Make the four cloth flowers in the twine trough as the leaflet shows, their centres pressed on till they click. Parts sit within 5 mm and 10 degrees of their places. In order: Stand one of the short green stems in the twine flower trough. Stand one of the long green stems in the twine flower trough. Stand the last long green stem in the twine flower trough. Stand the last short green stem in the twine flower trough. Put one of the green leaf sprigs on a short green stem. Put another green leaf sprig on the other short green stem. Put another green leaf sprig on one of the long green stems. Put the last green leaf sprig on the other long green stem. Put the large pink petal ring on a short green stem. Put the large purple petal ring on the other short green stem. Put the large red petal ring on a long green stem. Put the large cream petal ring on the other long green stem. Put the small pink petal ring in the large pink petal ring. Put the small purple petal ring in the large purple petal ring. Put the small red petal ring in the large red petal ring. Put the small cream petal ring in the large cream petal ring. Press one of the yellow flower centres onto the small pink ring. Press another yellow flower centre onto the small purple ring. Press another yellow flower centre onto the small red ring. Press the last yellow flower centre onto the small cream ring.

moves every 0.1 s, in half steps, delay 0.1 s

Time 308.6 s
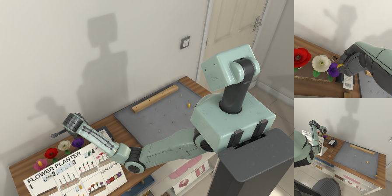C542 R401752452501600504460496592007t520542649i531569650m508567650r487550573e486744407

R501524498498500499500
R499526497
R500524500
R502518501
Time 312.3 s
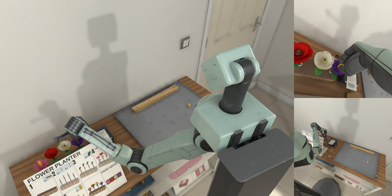C542 R401760452501600501456500590004t520544648i531569650m507566650r487552567e489746408

R501512498493490501500t498507498i499496499m501496499
R501512498495494502500t498505499i499497499m500497499r500499501
R499510497t498505499r500499502
Rt498505499i499498499m500498499r500499503
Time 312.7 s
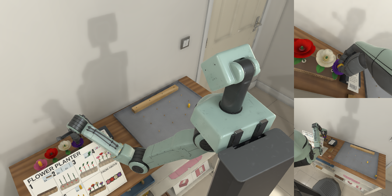C542 R401762451501600498451503587006t520543649i531569650m508566650r487552568e490747409

Rt499504498r500499503
Rr500499503
hold
Rr500499502
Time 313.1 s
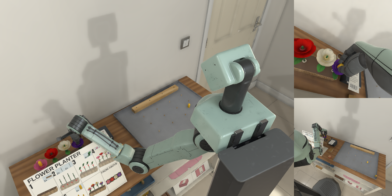C542 R401762451501600498451502587006t519542649i531569650m508566650r487550571e491748409

Rt499503500i500499500m500499500r500500501
Rt500501500i500499500m500499500r500500499
Rt500499500i500501500m500501500
hold
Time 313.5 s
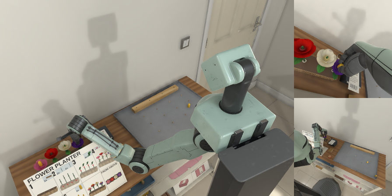C542 R401762451501600498451502587007t519541649i531569650m508566650r487550572e491748409

Rt500499500i500502500m500502500
Rt500499500m500502500
Rt500496500i500505500m500505500
Rt500494500i500506500m500509500r500499503
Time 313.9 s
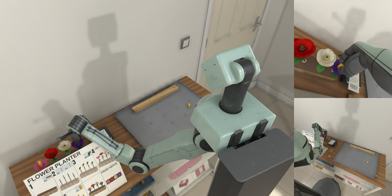C542 R401763451501600497451503587011t520540649i531571650m508569650r487550571e491748409

Rt500494500r500499506
Rm500503500r500499506
Rt500501500i499500500r500499505
R502496501t500503500i500499500
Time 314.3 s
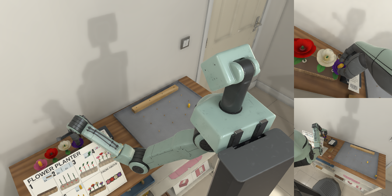C542 R401763451501600497451503587023t519534649i531576650m508576650r487549577e491748409

R502492501
R500490500i500499500
R500492500
R500496500
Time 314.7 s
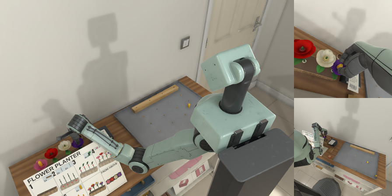C542 R401761451500600497451502587019t520537649i531575650m508575650r487548579e490747409

R500498500
hold
hold
R500488500t500497500i500503500m500503500
R504476505t500496500i500504500m500504500
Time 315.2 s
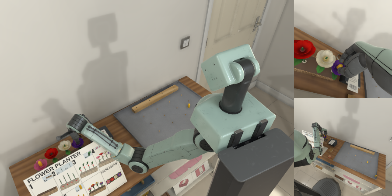C542 R401761451501600497451503587019t520537649i530575650m508575650r487548579e490747409

R520472522
R540474544500502500500
R564480571500504500500
R580484587501506498500
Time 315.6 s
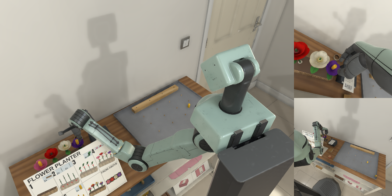C542 R405755456500600498452502588026t519533649i531579650m508579650r487548579e490747412

R589490592501508498500
R592492591500508500500
R596496587501510498500
R599498586503512499500
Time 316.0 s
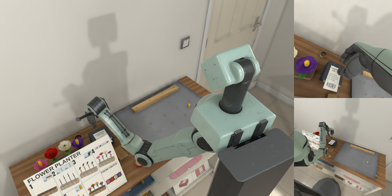C542 R424753476500600498456502590027t519533649i531579650m508579650r487548579e499750421

R602506581503512499500
R605510575503512499500
R606516569501512498500
R608520566501514498500
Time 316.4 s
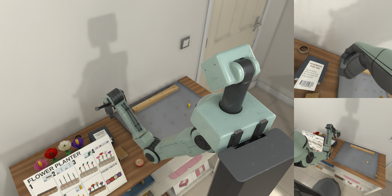C542 R446754494500600499464500593027t519533649i531579650m508579650r487548579e510755428

R611526560503514499500
R613528557503514499500
R614528553503516499500
R615530552503516499500
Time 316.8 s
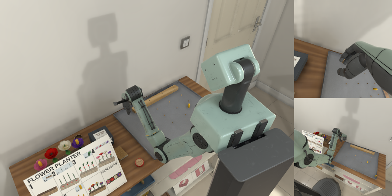C542 R470759507500600500474500597027t519533649i531579650m508579650r487548579e524760431

R615532549503514499500
R615530549503514499500
R616528550503514499500
R617526548503514499500
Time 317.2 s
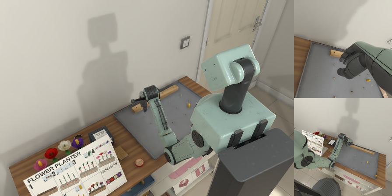C542 R499766520499600502486498599027t519533649i531579650m508579650r487548579e539765430

R616524550503514499500
R616522550503514499500
R615520552503512499500
R617520553502512496500
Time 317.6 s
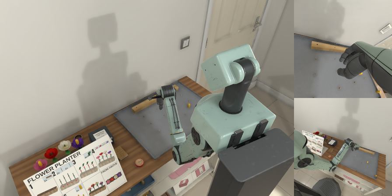C542 R525771531499600503496497600027t519533649i531579650m508579650r487548579e549765432

R616518554504512497500
R614518553503510499500
R615520552503510499500
R614520551503508499500
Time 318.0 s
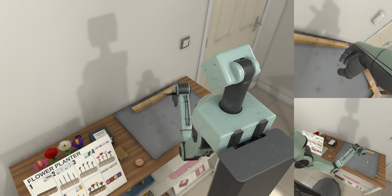C542 R548775541500600504503496600027t519533649i531579650m508579650r487548579e555764436

R598520542503506499500
R579516534
R553512524501502498500
R533506515501502498500
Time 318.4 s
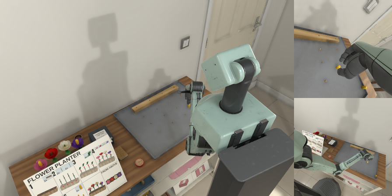C542 R571780552500600505508495600027t519533649i531579650m508579650r487548579e564760442

R512502507
R502500501
hold
hold
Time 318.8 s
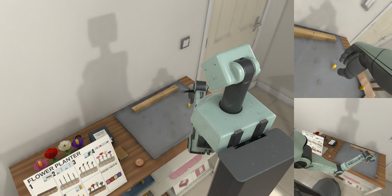C542 R574781553501600505509495600027t519533649i531579650m508579650r487548579e565760442

R497508505
R494518511
R490534515
R488546518
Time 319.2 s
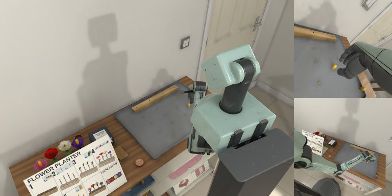C542 R574782554501600505509495600027t519533649i531579650m508579650r487548579e565760442

R492548514502502501500
R497542505
R500534500
R501522498
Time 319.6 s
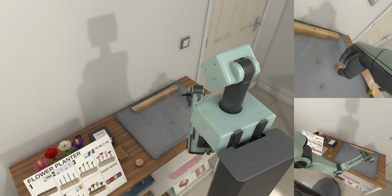C542 R572793557500600505509495599027t519533649i531579650m508579650r487548579e564761441

R500510500
R500504500
hold
hold
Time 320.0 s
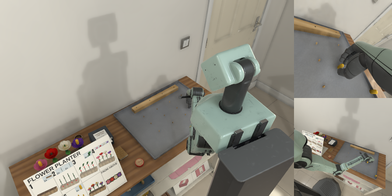C542 R572796557500600505509495599027t519533649i531579650m508579650r487548579e563761440

Rt500503500i500498500m500498500
Rt500506500i500494500m500495500
hold
Rt500505500i500494500m500495500
Rt500504500i500494500m500495500
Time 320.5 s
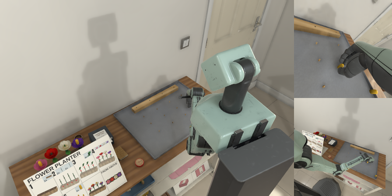C542 R572796557500600506509494599017t520538649i531574650m508575650r487548579e563761440

Rt500504500i500494500m500495500
Rt500504500i500494500m500495500
Rt499500500m500495500
Rt500503499i500498499m500499499
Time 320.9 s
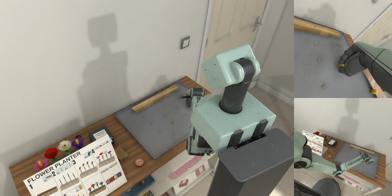C542 R572795557500600506509494599008t520541649i531567651m508569650r487548579e563761440

Rt500505498r500501498
Rt501508498i500497499m500498499r500500497
Rr500500496
Rt501505499i499496499r500500497
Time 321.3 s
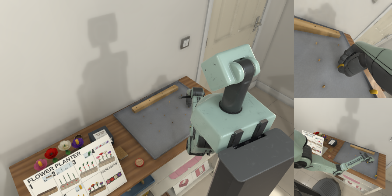C542 R572796557500600506509494599007t519542649i531567650m508570650r487548577e563761440

hold
R500498500r500501498
R500490500
R500480500
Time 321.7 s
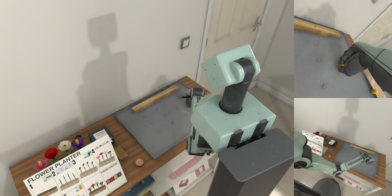C542 R572795557500600505509495599007t519542649i531566650m508569650r487549574e564761441

R500466500
R500458500
R500462500
R500476500
